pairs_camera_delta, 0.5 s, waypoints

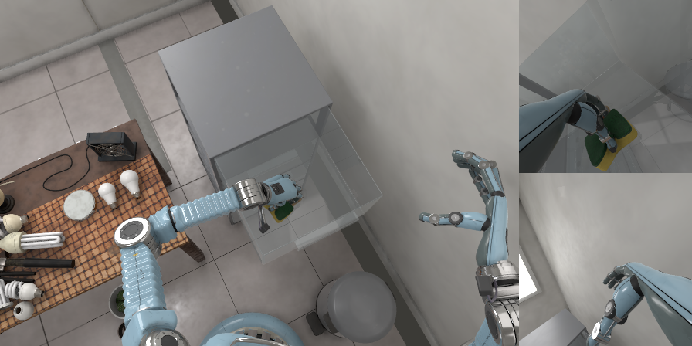R 342 27 743, -69 -33 64, 53 -84 14, 108, tips 16 23 126, 25 155 127, 7 155 127, -11 156 122, -28 156 103. L 67 95 1245, -24 45 86, -84 35 -42, 42, tips 16 -56 128, 25 -116 128, 6 -114 127, -11 -110 123, -28 -112 106. Camera 1899, 0 -33 -94

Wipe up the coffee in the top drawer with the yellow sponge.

R: position x=+1 y=+0 z=+0 | L: position x=+43 y=-20 z=+8 rotation rx=+0.8 ry=+1.6 rz=+0.5 grip=-15 thumb thumb_x=+0 thumb_y=-3 thumb_z=+0 index index_x=+0 index_y=+3 index_z=-1 middle middle_x=+0 middle_y=+1 middle_z=-1 ring ring_x=+0 ring_y=+0 ring_z=+0 little little_x=+0 little_y=-1 little_z=+0
